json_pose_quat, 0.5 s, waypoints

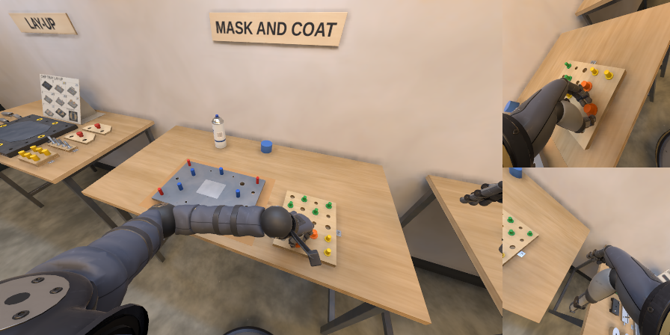R 460 -370 278, 0 0 -100, 100 0 0, 96, tips 15 -12 123, 21 106 124, 4 106 125, -13 107 122, -28 104 102. L 432 -36 41, 0 -1 -100, -81 58 0, 25, tips 15 -26 124, 24 -67 125, 6 -67 125, -10 -40 66, -22 -39 60. Base. Head 18 41. Camera 130 26 594, 71 23 -66, 31 -95 0
{"right": {"position": [0.460, -0.370, 0.278], "rotation": [0.000, -0.707, -0.707, 0.000], "gripper": 0.096, "thumb": [0.015, -0.012, 0.123], "index": [0.021, 0.106, 0.124], "middle": [0.004, 0.106, 0.125], "ring": [-0.013, 0.107, 0.122], "little": [-0.028, 0.104, 0.102]}, "left": {"position": [0.432, -0.036, 0.041], "rotation": [0.001, 0.456, -0.890, 0.003], "gripper": 0.025, "thumb": [0.015, -0.026, 0.124], "index": [0.024, -0.067, 0.125], "middle": [0.006, -0.067, 0.125], "ring": [-0.010, -0.040, 0.066], "little": [-0.022, -0.039, 0.060]}, "base": [0.000, 0.000, 0.000], "head": [0.311, 0.721]}

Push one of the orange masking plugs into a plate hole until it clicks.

{"left": {"position": [0.433, -0.037, 0.039], "gripper": 0.015, "thumb": [0.015, -0.031, 0.124], "index": [0.024, -0.062, 0.125], "middle": [0.006, -0.062, 0.125], "ring": [-0.010, -0.040, 0.065], "little": [-0.021, -0.039, 0.059]}}
